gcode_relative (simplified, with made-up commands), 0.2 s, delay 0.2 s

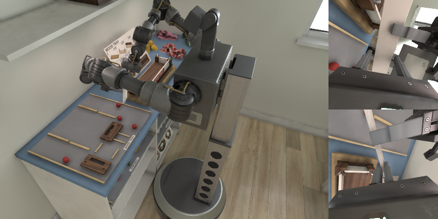R 517 -60 192, 37 21 -91, 78 46 42, 7. L 493 8 184, -78 -46 -42, -37 -21 91, 62. Base. Camera -108 885 948, 27 -69 -67, -92 -39 3

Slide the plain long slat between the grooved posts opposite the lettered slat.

T1 G91 G1 X0.0 Y0.0 Z0.0 A0.0 B0.0 C0.0 S0.0
T2 G91 G1 X17.2 Y10.1 Z8.6 A0.2 B-0.2 C-0.2 S62.0
